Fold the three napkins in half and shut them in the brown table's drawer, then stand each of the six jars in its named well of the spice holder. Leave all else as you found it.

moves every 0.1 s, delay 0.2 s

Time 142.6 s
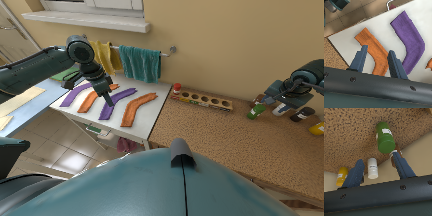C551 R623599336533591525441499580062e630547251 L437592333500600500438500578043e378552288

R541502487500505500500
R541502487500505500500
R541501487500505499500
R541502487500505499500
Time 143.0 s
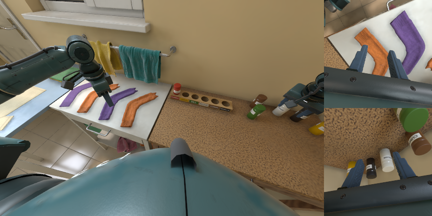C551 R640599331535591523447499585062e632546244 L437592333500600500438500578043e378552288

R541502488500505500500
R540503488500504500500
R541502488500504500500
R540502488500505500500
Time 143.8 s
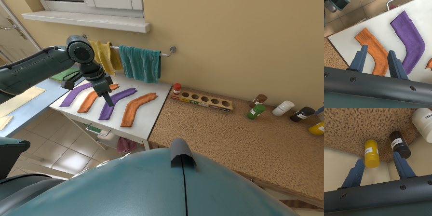C551 R675601321538591517459500591062e632546240 L437592333500600500438500578043e378552288

R509500498
R503500499
hold
hold
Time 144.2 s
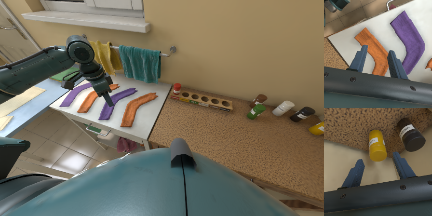C551 R683602319539591516462500592062e632546242 L437592333500600500438500578043e378552288

hold
hold
hold
R500501500
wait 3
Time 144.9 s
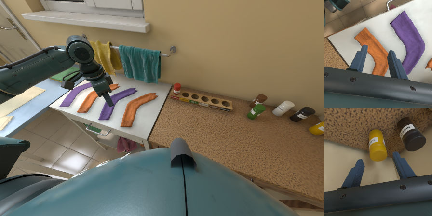C551 R683602319539591516462500592062e632546242 L437592333500600500438500578043e378552288

R502504501
R504510501
R506516502
R507520503501501500497
R507520504
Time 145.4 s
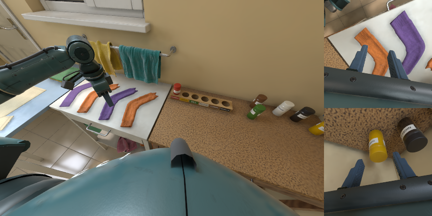C551 R684604319539591516462500592062e632547243 L437592333500600500438500578043e378552288

R507517503
R505513502
R504509501
hold
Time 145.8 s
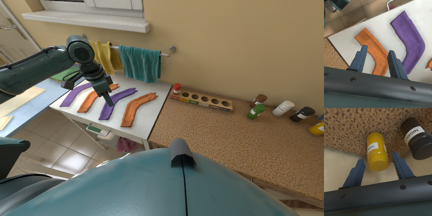C551 R687612321539591516462499593059e631550247 L437592333500600500438500578043e378552288

hold
R500500500
hold
R500500500500500500496
hold
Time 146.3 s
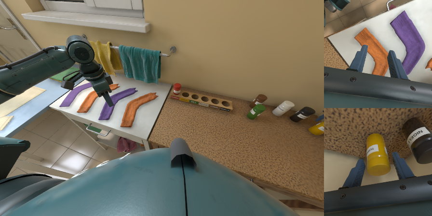C551 R688614321539591516462499593059e630551248 L437592333500600500438500578043e378552288

hold
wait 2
R500500500500500500496
hold
R500500500500500500496
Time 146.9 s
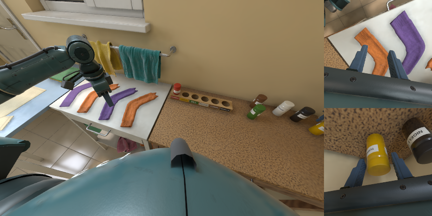C551 R688614321539591516462499593051e630551248 L437592333500600500438500578043e378552288

hold
R500500500500500500496
hold
R500500500500500500496
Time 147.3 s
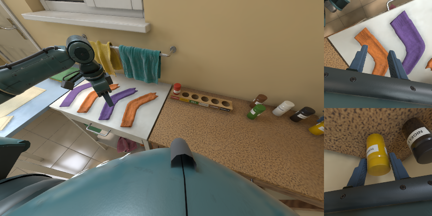C551 R688614321539591516462499593044e630551248 L437592333500600500438500578043e378552288

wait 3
R500500500500500500496
hold
hold
R500490500
R499479499
R498466499
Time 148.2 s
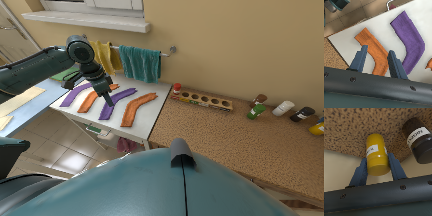C551 R688614321539591516462500593042e630551248 L437592333500600500438500578043e378552288

R495458498
R487457498
R478463499
R473479503499501500500
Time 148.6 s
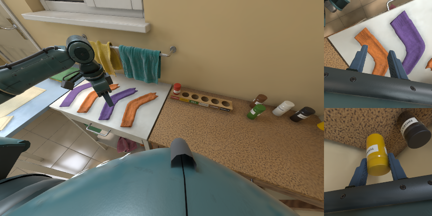C551 R687602321539591516462500593042e631547245 L437592333500600500438500578043e378552288

R471492507
R468498510
R464499511e501497503
R459499513500501500500
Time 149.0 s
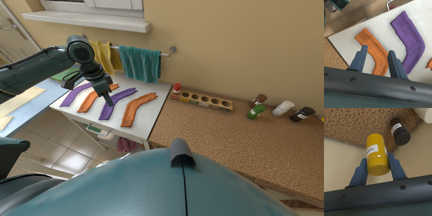C551 R676591322539591515463500593042e632545242 L437592333500600500438500578043e378552288

R457499515
R455499515
R453499516
R452499516500501500500
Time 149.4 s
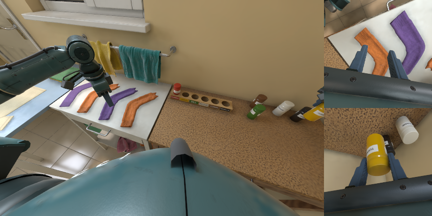C551 R659591327540591515464500593042e632544243 L437592333500600500438500578043e378552288

R451500517
R450500517
R450499517499501500500
R451499517
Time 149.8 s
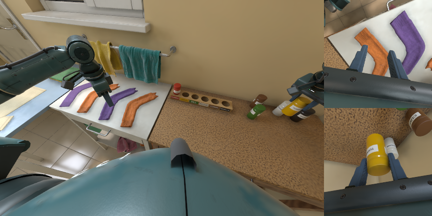C551 R639591333540591515465500594042e630546251 L437592333500600500438500578043e378552288

R451499517e488499531
R453499516e487499529
R455499515
R455500516500501500500
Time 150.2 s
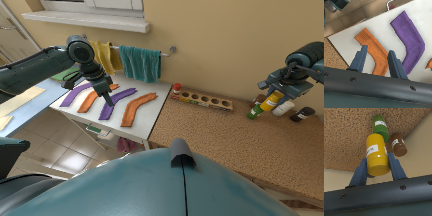C551 R617591340540591514466500594042e625547263 L437592333500600500438500578043e378552288

R454501518
R451500521
R450500522e470496537
R450499522e469491534
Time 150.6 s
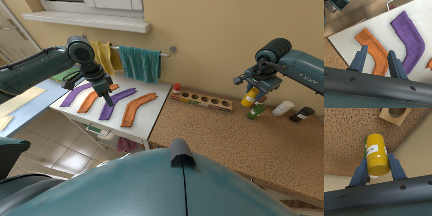C551 R598591346540591514467500594042e617548277 L437592333500600500438500578043e378552288

R449499523500501500500e464489534
R449499524e460489533
R451499524e459491529
R452500524
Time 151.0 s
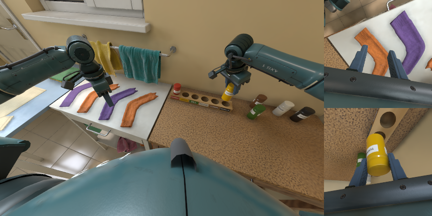C551 R576591356540591513468500595042e603545292 L437592333500600500438500578043e378552288

R454500523
R457500522501501500500
R461501520
R465501518
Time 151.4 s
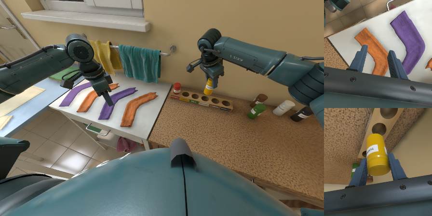C551 R553590366540591513468501595042e579542305 L437591333500600500438500578043e378552288

R469501516500500501500
R474501513
R480504510
R486516508
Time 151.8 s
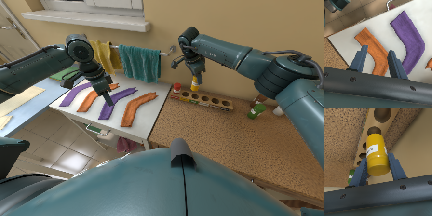C551 R539591374540591513470500595042e562541308 L437591333500600500438500578043e378552288

R491527505500501500500
R495528503
R497522502
R498512501
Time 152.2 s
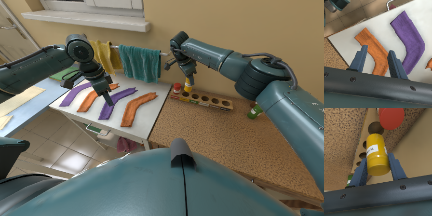C551 R533597376540591512470500595042e555544308 L437591333500600500438500578043e378552288

R499504500
hold
hold
R501502501
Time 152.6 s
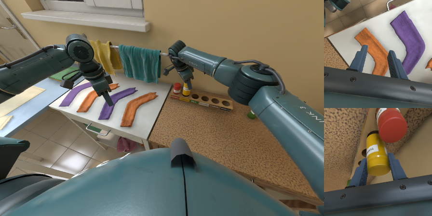C551 R532603377540591512470500595042e553547308 L437591333500600500438500578043e378552288

R502504502
R501506501
R500506500
R500506500
R500505500
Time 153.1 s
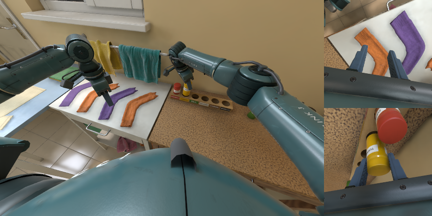C551 R533605377540591512470500595042e552548308 L437591333500600500438500578043e378552288

R500503500
hold
hold
R500502500
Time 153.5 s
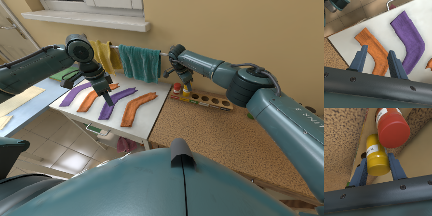C551 R533607377540591512470500595042e552549308 L437591333500600500438500578043e378552288

R500504500
R500506500
R500508500
R500508500
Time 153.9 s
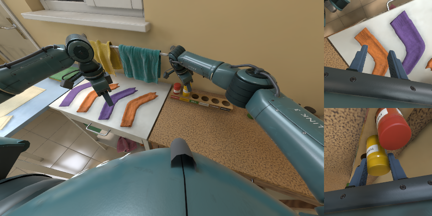C551 R533608377540591512470500595042e552550308 L437591333500600500438500578043e378552288

R500507500
R500505500
R500504500
hold
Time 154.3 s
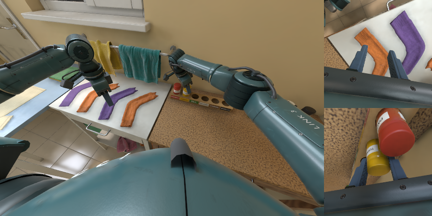C551 R533611377540591512470500595042e551551308 L437591333500600500438500578043e378552288

hold
R500501500500500500511
hold
R500500500
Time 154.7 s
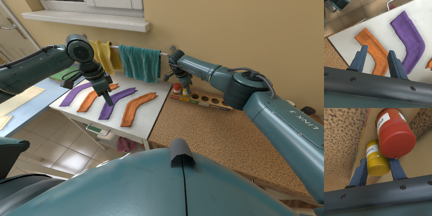C551 R533612377540591513470500595042e551552308 L437591333500600500438500578043e378552288

hold
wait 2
R495489499
R490479498
R489474496
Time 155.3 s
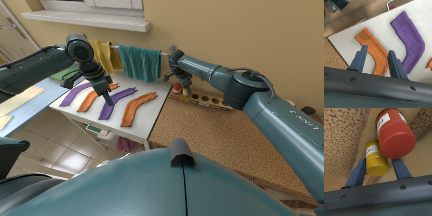C551 R533612377540591513470500595053e551552308 L437591333500600500438500578043e378552288

R492476493500499500503
R501483488500498500500
R512490483500498499504
R524494478500498499500
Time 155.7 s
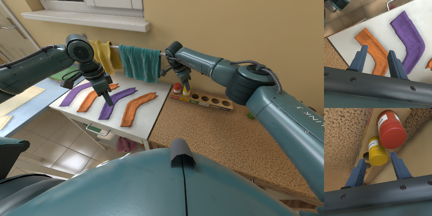C551 R529602375540591513470500595053e552547308 L437591333500600500438500578043e378552288

R532495475500497500500e554501491
R540496473499497500500e555503487
R544498472499497500503
R547499472
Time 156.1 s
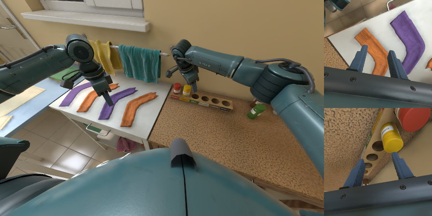C551 R538599367540590515466499594057e570546307 L437591333500600500438500578043e378552288

R549499474500498500500
R549499477500497500500
R546500480499497500500
R543500483499497500500
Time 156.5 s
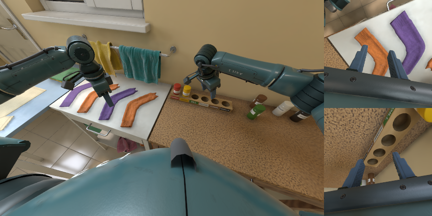C551 R560599354539591517461499592060e598547295 L437592333500600500438500578043e378552288

R541501485500497500500
R541501487500497500500
R541502487500497500500
R541502488
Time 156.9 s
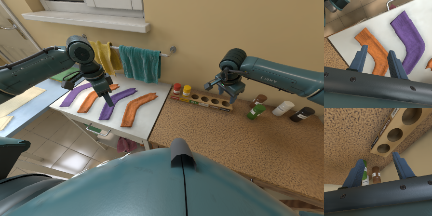C551 R576599348538591518458499591060e609546286 L437592333500600500438500578043e378552288

R541503488500498500500
R542504489500497500500
R541504490499497500500
R537504492500497500500
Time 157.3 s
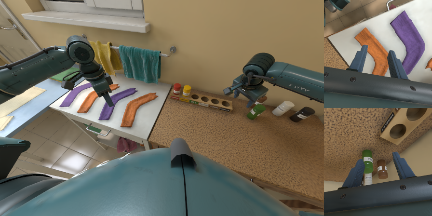C551 R594600343537591520454499589060e620546273 L437592333500600500438500578043e378552288

R534504494
R526503495500498500500
R518502497
R508501499
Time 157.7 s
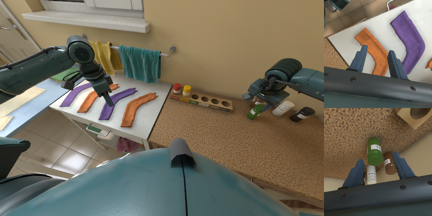C551 R610601340536591521450499587060e626546263 L437592333500600500438500578043e378552288

R503501500
hold
R500500500
R500500500
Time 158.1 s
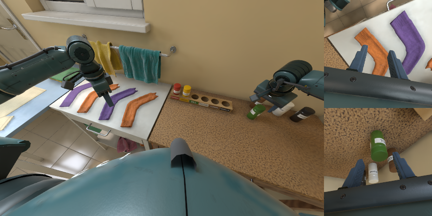C551 R615602339536591521449500586060e627546260 L437592333500600500438500578043e378552288

R501503501
R503507502
R504512503
R505515504
R506516504
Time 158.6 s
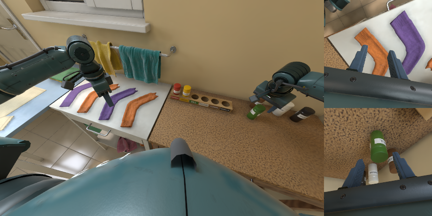C551 R616604340536591521450500586060e627546260 L437592333500600500438500578043e378552288

R507516504
R506514504
R505512504
R504509502
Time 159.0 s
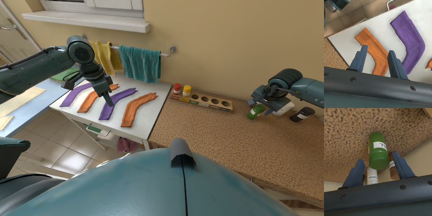C551 R618611342536591521449500586060e626548261 L437592333500600500438500578043e378552288

R502507502
hold
R500501500
hold
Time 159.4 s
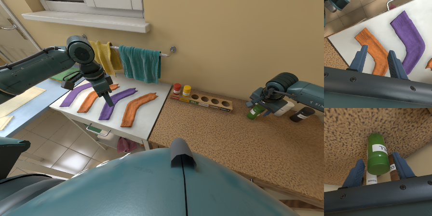C551 R619614343536591521449500586060e626550262 L437592333500600500438500578043e378552288

hold
R500500500500500500496
hold
R500500500500500500496
hold
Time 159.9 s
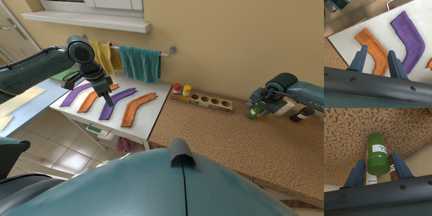C551 R619614343536591521449500586056e626550262 L437592333500600500438500578043e378552288

R500500500500500500496
hold
R500500500500500500496
hold
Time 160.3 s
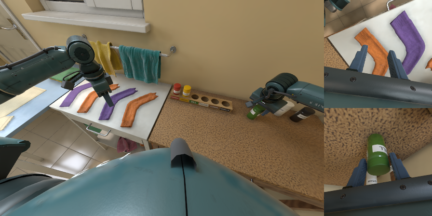C551 R619614343536591521449500586048e626550262 L437592333500600500438500578043e378552288

R500500500500500500496
hold
R500500500500500500496
hold
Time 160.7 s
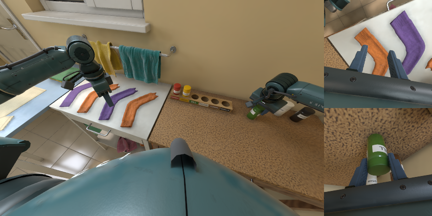C551 R619614343536591521449500586042e626550262 L437592333500600500438500578043e378552288

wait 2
R500490500
R499478500
R497464499
R494456497500501500500
R486456497500502500500
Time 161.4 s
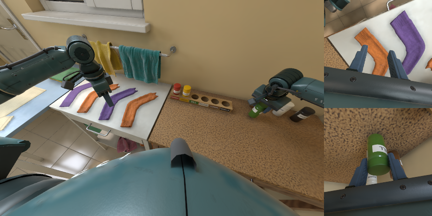C551 R619609343536591521449500586042e626548262 L437592333500600500438500578043e378552288

R476463499500502500500
R468478504500503499500
R463491510500504499500e488495526
R457498513499504500500
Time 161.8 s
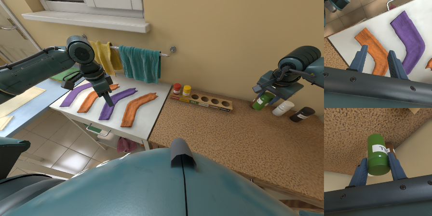C551 R612592342537591521452500588042e626544263 L437592333500600500438500578043e378552288

R452498515500504500500
R449499516500504500500
R449500517500504500500
R450500519500504500500
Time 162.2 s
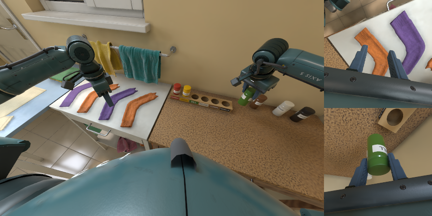C551 R593590347538591518457500590042e619542275 L437592333500600500438500578043e378552288

R452500521500504500500
R453500526500503500500
R453500530500503501500
R455500532501503501500
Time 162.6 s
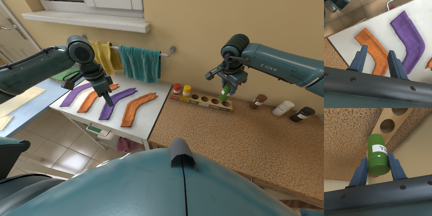C551 R572591355539591515463500593042e605543291 L437592333500600500438500578043e378552288

R459501531501503500500
R467502526501503500500
R475505519500503500500
R483515512
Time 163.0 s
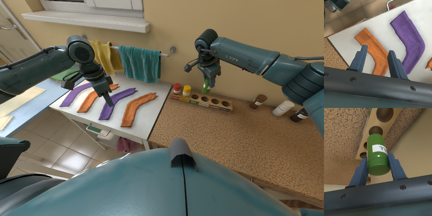C551 R553591368540591513467500595042e584543303 L437592333500600500438500578043e378552288

R489526507
R494528504501500500500
R498523502
R499513501
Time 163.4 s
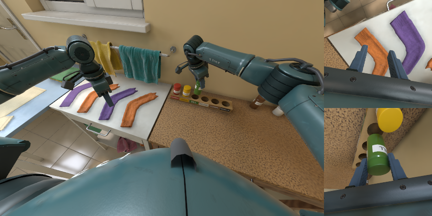C551 R547599372540591513470500595042e572545306 L437592333500600500438500578043e378552288

hold
hold
hold
R500501499500501500500
R500504499
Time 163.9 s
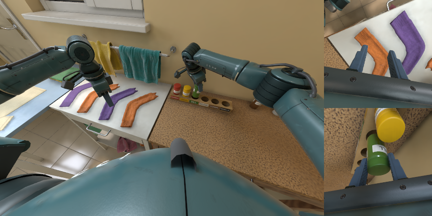C551 R546604373540591513470500595042e571548306 L437592333500600500438500578043e378552288

R500506499
R500506499
R500505500
R500505500
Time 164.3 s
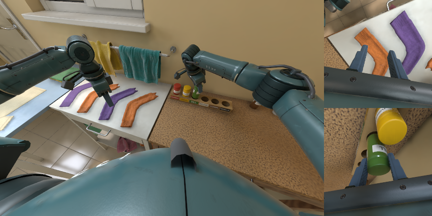C551 R546605372540591513470500596042e571549306 L437592333500600500438500578043e378552288

hold
hold
hold
R500501500
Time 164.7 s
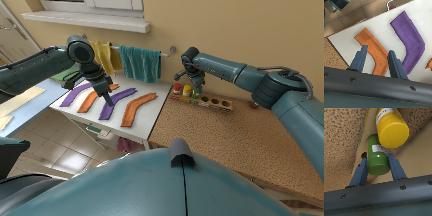C551 R546607372540591513470500595042e570550306 L437592333500600500438500578043e378552288

R500504500
R500507500
R500509500
R500508500
R500507500
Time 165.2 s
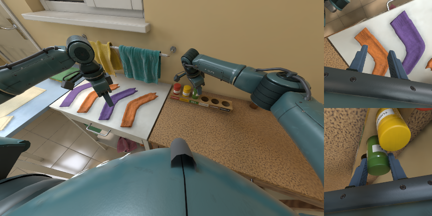C551 R546609372540591513470500595042e570551306 L437592333500600500438500578043e378552288

R500505500
R500503500
R500501500
hold
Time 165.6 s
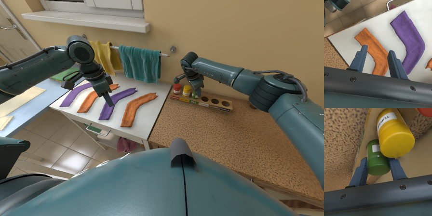C551 R546612372540591513470500595042e570552306 L437592333500600500438500578043e378552288

R500500500
hold
R500500500500500500511
hold
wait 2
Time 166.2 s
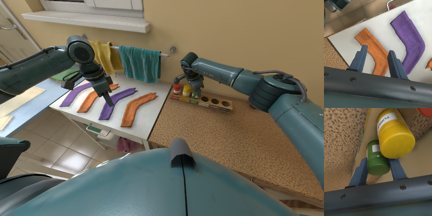C551 R546612372540591513470500595047e570553306 L437592333500600500438500578043e378552288

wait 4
R495490499
R490480497
R488474496500499500500
R491476495499498500503
